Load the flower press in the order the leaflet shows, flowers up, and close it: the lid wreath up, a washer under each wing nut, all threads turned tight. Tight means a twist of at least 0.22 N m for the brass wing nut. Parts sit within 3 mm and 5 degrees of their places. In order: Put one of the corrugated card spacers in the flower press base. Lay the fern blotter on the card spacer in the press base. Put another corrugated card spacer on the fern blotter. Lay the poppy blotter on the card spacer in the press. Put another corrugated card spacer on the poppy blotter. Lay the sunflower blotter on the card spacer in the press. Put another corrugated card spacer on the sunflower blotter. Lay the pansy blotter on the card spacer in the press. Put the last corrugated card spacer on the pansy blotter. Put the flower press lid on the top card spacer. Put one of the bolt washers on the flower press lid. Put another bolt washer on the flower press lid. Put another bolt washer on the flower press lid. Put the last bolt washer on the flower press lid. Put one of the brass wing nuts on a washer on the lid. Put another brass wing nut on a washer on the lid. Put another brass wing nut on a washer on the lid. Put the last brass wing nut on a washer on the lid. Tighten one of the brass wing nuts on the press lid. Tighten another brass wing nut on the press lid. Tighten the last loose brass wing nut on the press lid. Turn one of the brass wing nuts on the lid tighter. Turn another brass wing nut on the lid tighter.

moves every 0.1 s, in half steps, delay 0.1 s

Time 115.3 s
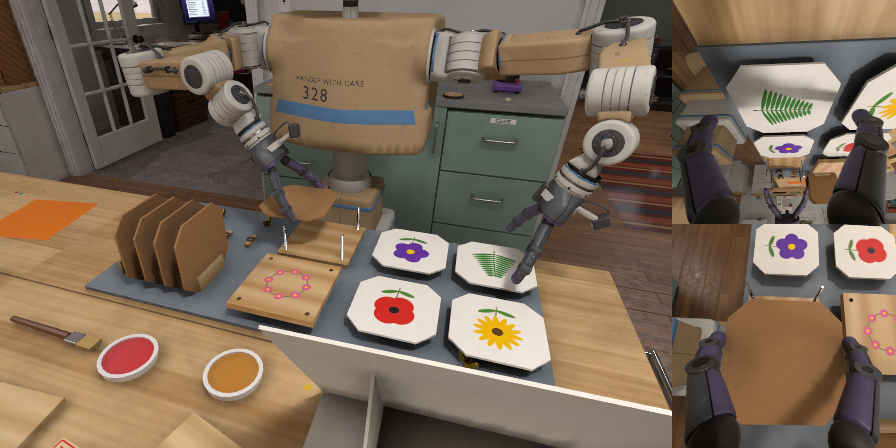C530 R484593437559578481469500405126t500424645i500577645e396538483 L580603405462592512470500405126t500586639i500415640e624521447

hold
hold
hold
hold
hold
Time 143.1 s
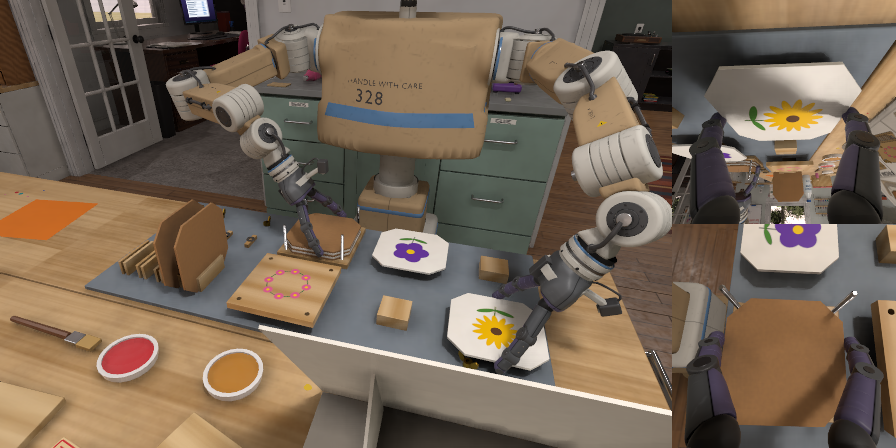C530 R496610434558579482470500405126t500423645i500578644e419551486 L561611365455588514470500405126t500576645i500423645e600534415

R501492502t500491494i500508495 L493460517
R499484503t500493496i500505497 L486446532
R499464504t500496498 L475440551
R497440505500498500500e494464496 L469440565
R485418507496494499500t500501500e485452505 L462446576
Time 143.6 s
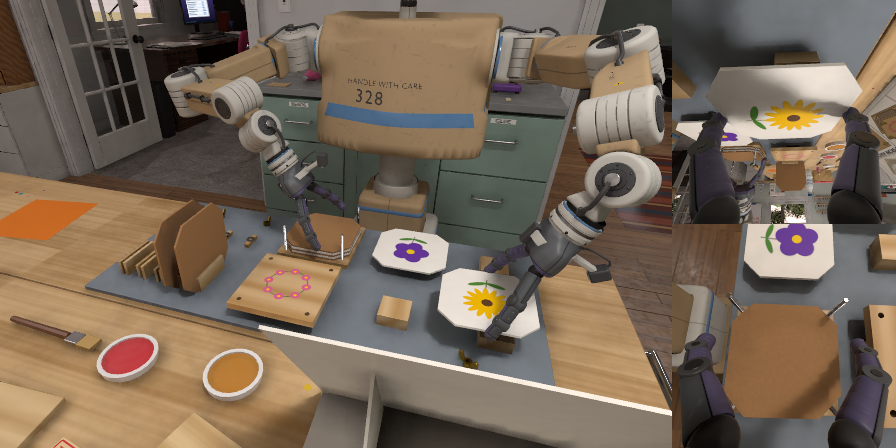C530 R496605434558579482470500405126t500414639i500585640e418549486 L557599372455588514470499405126t500577645i500424645e608524415

R472404510490490497500e476446517 L456458582
R455402517484484497500 L452476588
R440404522480478496500 L449486593
R432410523475474496500 L447494594
R429416522472468497500 L446498596
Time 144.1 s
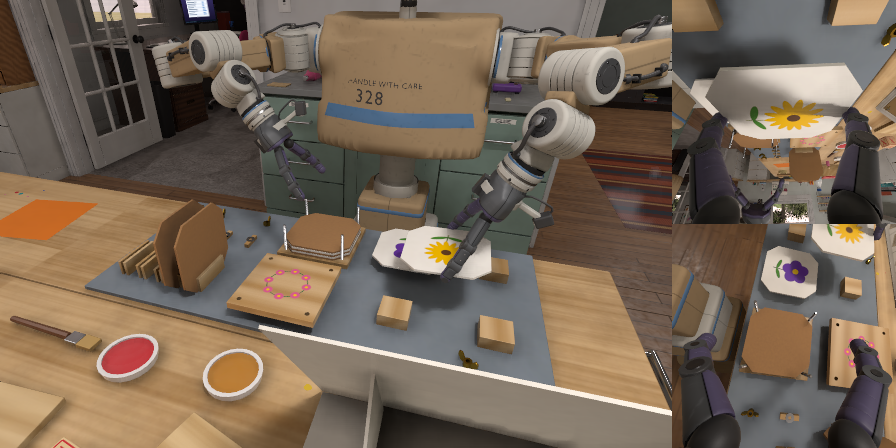C530 R485580437562575479482488402126t500415639i500585640e411536494 L545592394455588513470499405126t500577645i500424645e620521417

R434432516463460502500 L446500596
R441450507456452507500 L449500593i500509503
R447470499446442514500 L454500588
R454484495439434519500 L459498577500502500500
R457490491434430522500 L469498559
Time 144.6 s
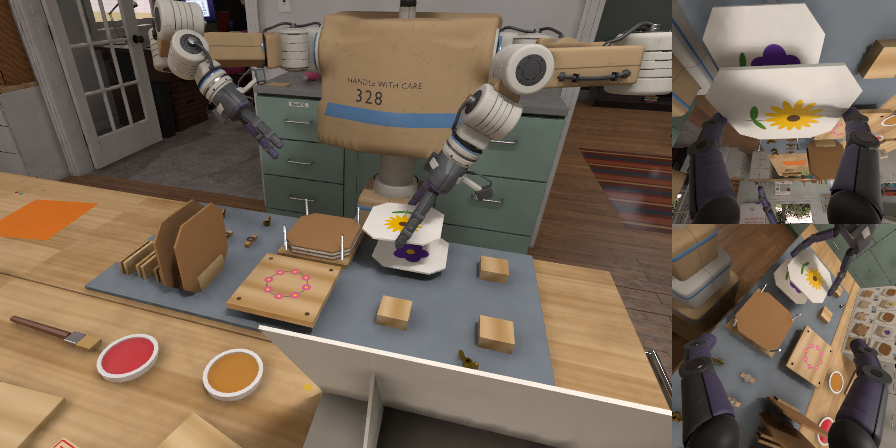C530 R469567439567570478525450417126t500415639i500585640e405529506 L531593418455588514470500405126t500577645i500424645e617524416

R456492489432430523500 L481500538e477498499
R456492489432428523500 L492498520e489494499
R458492489432428525500
R461494484432430525500e506464492
R462494475430430524500e512460485
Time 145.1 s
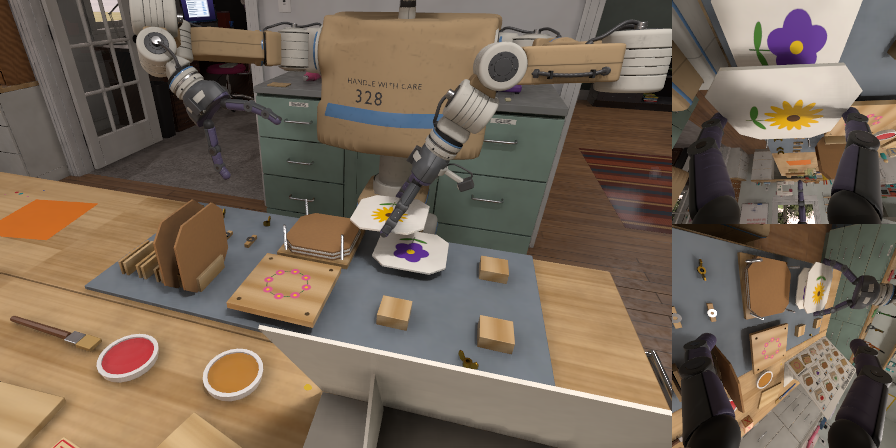C530 R457566436568570479570429489126t500415639i500585640e405525506 L527593425456589514469500405126t500577645i500424645e612523416

R465494459430428524500e523460463 L503498501
R472498442434430524500e536462437
R476498424434432524500e555458418
R481500412434432522500e572464402
R488512413437440521500e577488404
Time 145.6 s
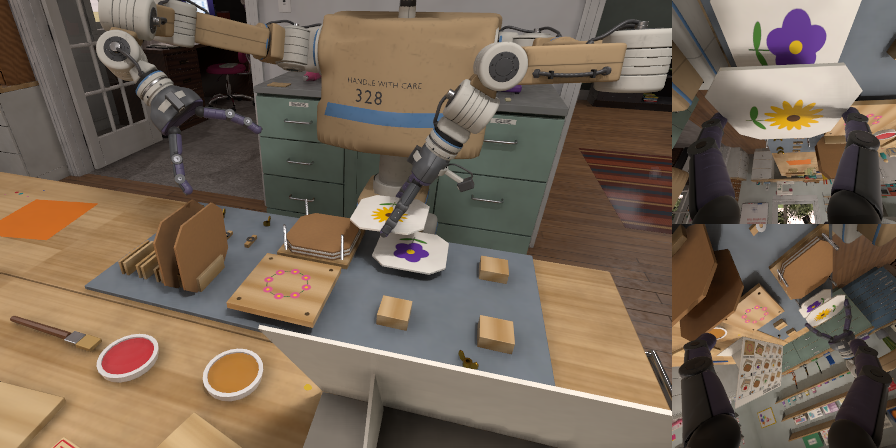C530 R448565421568570479560463570126t500415639i500585640e412514495 L527593425456588514469500405126t500577645i500424645e612523416

R498524420447450518500e569512416
R514544436461464511500
R526558451474476505500
R527556468485490501500
R523544482491496499500
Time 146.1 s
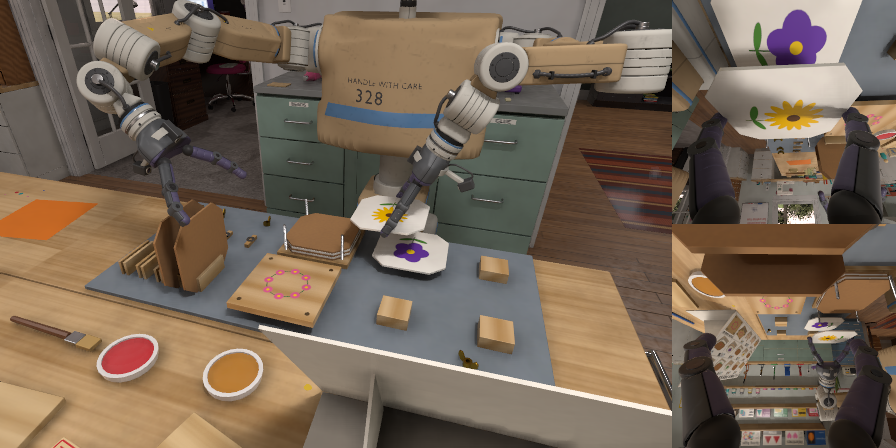C530 R450576403569569479531498595126t500415639i500585640e428518476 L527593425456588514469500405126t500577645i500424645e612523416

R516526492
R510510499
hold
hold
hold
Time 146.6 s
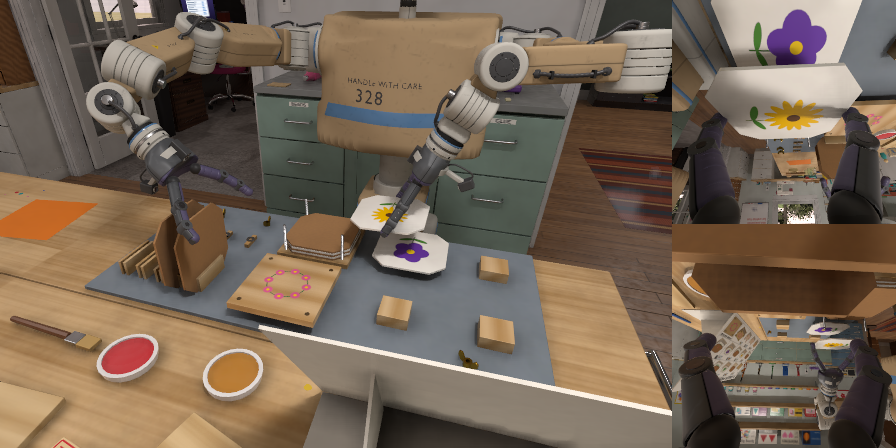C530 R452581401570568478530500595126t500415639i500585640e429523474 L527593425456588514469500405126t500577645i500424645e612523416

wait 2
R504498505 L500498500
L501498497
hold
R504496505
hold
B500499500
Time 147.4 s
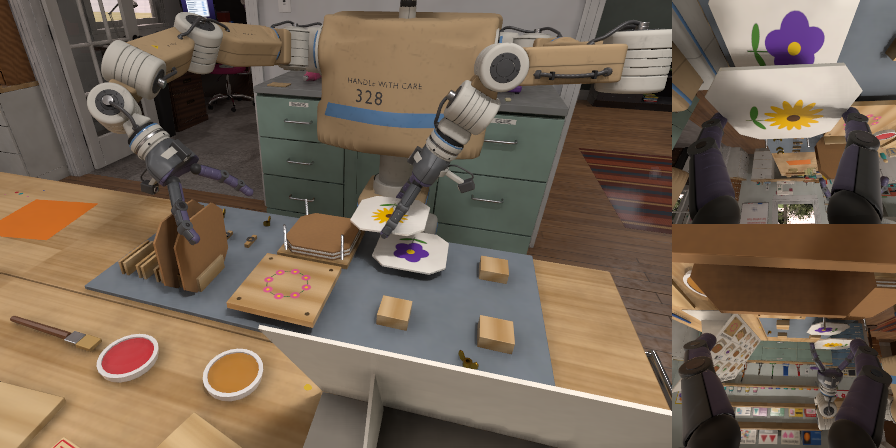C530 R452581401570568478531500595126t500415639i500585640e429523474 L527593424456588514469500405126t500577645i500424645e612523416

B500491500
B501477501
B501463501
B501451501
B502446501
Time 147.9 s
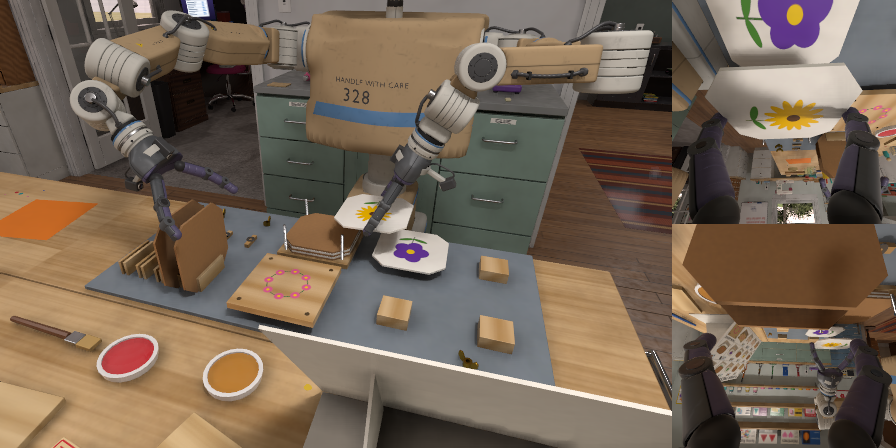C530 R442581404570568478530500595126t500415639i500585640e420523477 L516593427455588514469500405126t500577645i500424645e603523418

B502446501
L503498501 B501452501
B501464501
B501481500
hold
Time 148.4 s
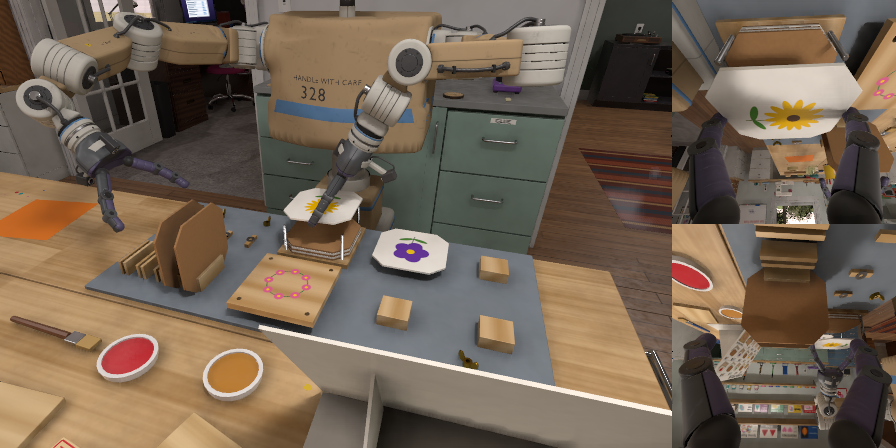C530 R419581410570568478530500595126t500415639i500585640e397522483 L493593434456589514470500405126t500577645i500424645e580523426

hold
hold
hold
hold
hold
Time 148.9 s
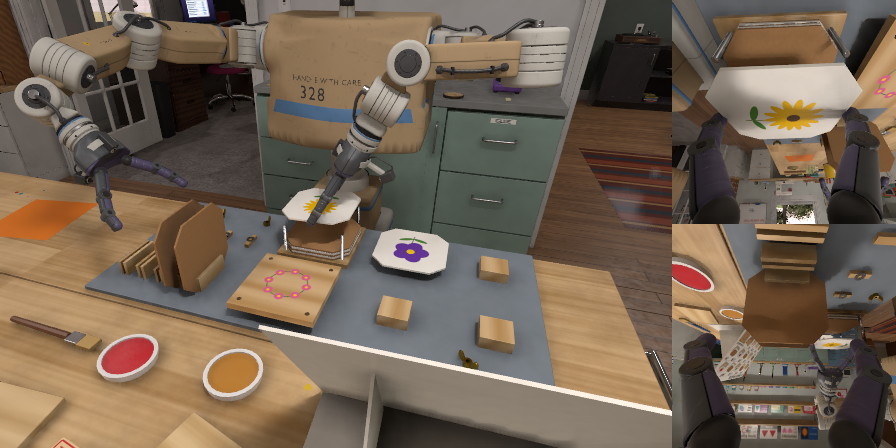C530 R419581410570568478530500595126t500415639i500585640e395522484 L493593434456588514470500405126t500577645i500424645e578523426

hold
R504508505
R502524506
R502544506
R502556506
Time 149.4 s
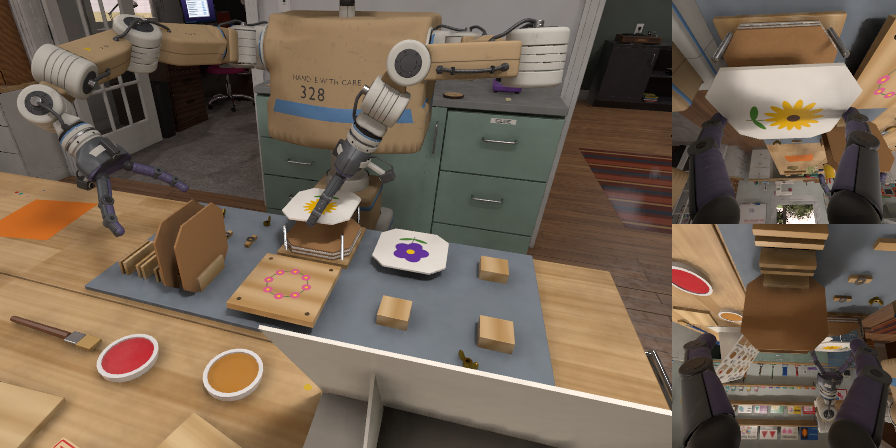C530 R419583411570568478530500595126t500415639i500585640e395524483 L493593434455588514470500405126t500577645i500424645e579523426

R502552506500502500500
R503540508
R502522506
R502508506
hold
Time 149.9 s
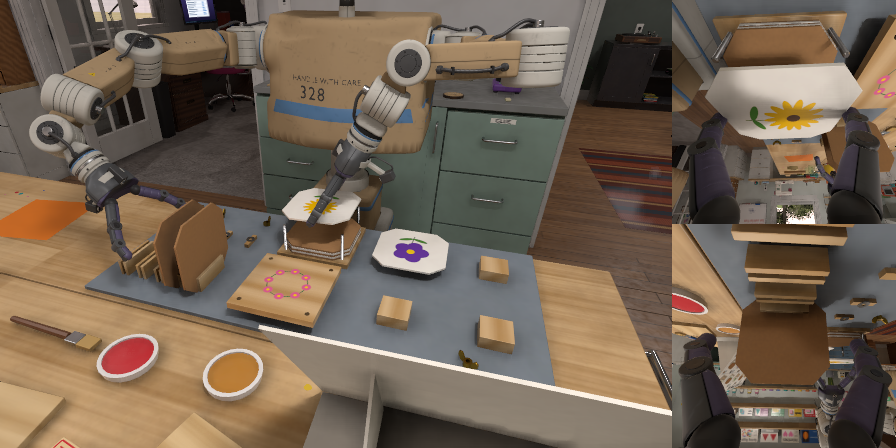C530 R419596411570568478531500595126t500415639i500585640e395531483 L493593434455588514470500405126t500577645i500424645e579523426

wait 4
R501496504
hold
hold
hold
R511502502 L503506503501500502500
